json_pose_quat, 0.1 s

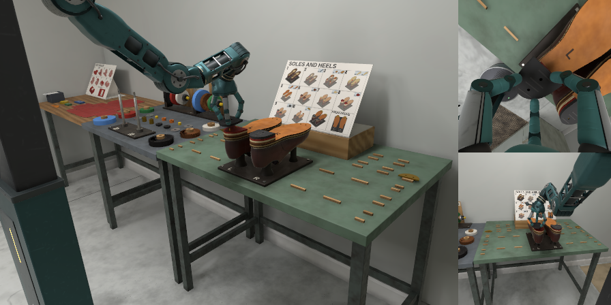R 593 -1 208, 10 1 -100, 22 -98 2, 57, tips 0 -34 152, 34 20 152, -33 19 152. Base. Camera -317 -905 553, 66 66 -35, 69 -72 -6
{"arm": {"position": [0.593, -0.001, 0.208], "rotation": [0.003, 0.993, 0.110, 0.048], "gripper": 0.057, "thumb": [0.000, -0.034, 0.152], "index": [0.034, 0.020, 0.152], "middle": [-0.033, 0.019, 0.152]}, "base": [0.000, 0.000, 0.000]}

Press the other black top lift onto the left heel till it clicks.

{"arm": {"position": [0.593, -0.015, 0.206], "rotation": [0.003, 0.994, 0.110, 0.021], "gripper": 0.043, "thumb": [0.000, -0.028, 0.150], "index": [0.022, 0.013, 0.149], "middle": [-0.021, 0.012, 0.149]}}
